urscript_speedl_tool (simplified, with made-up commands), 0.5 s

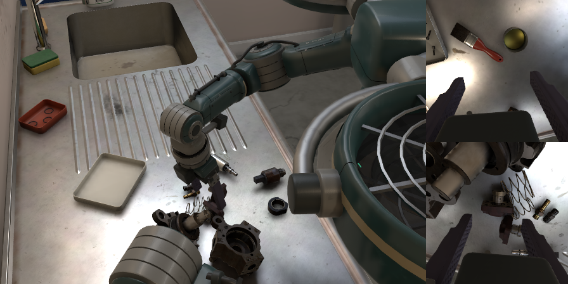R -15 735 681, 19 97 18, -70 0 71, 60. L -47 556 220, 0 100 0, -3 0 100, 80. Camera 814, -1 66 75, 100 1 0

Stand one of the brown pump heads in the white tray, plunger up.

right: speedl(in_tool([0.004, 0.001, 0.047, 0.00, 0.00, -0.01]), a=5)
right: rq_move(64)
left: speedl(in_tool([0.000, 0.000, 0.000, 0.00, 0.00, 0.00]), a=5)
left: rq_move(0)
